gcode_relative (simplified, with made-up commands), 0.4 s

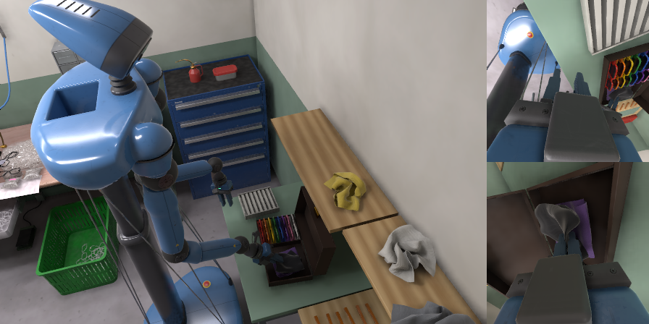R 451 -161 46, 71 -9 -70, -69 8 -72, 7. L 293 186 118, 9 -25 -96, 84 -49 21, 30. Base. Camera 201 -1064 1463, 12 75 -66, 97 -24 -9

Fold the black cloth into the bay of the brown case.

T1 G91 G1 X26.8 Y-17.5 Z34.1 A-2.7 B5.6 C-4.3 S5.0
